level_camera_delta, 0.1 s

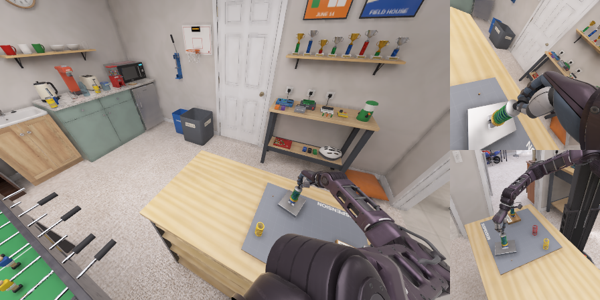R 364 579 465, -6 99 10, 1 -10 99, 4, tips 12 30 104, 19 46 105, 5 47 105, -9 36 47, -18 35 43. Base. Head -42 38. Camera 753, 0 62 78, 100 0 0

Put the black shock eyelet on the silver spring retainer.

R499503501499500500496t502510496i499494498m500495498r500500500l500500500 B500500500
